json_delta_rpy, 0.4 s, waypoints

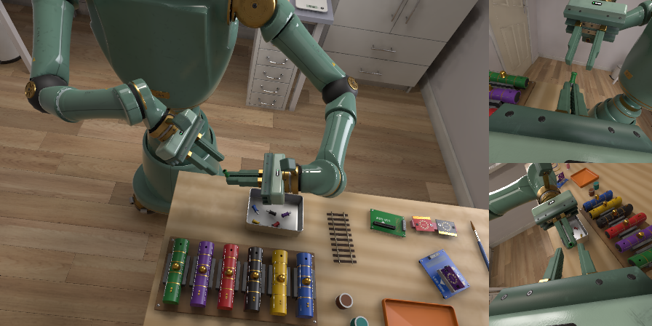R 435 216 170, 12 79 -60, 97 -21 -8, 28. L 441 259 131, 2 -96 -27, -100 -2 -1, 4. Camera 824 267 762, -56 2 -83, -13 98 11

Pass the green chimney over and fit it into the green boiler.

{"right": {"position": {"x": 0.8, "y": 3.3, "z": -1.5}, "rotation": {"roll": 0.3, "pitch": -0.1, "yaw": -0.1}}, "left": {"position": {"x": 0.1, "y": -1.0, "z": -0.8}, "rotation": {"roll": -0.2, "pitch": -0.4, "yaw": -0.5}, "grip": 0.00}}
